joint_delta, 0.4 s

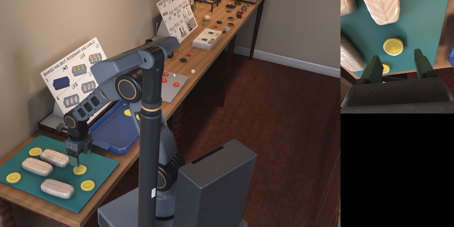R joints -20 16 122 0 42 -5, 408 127 957, 0 -1 -100, 42 -91 0, 68. Torso joints 517. Base. Camera -683 676 1993, 61 -56 -56, -64 -76 6

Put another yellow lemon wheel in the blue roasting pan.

R489523504506474507500 B500500500
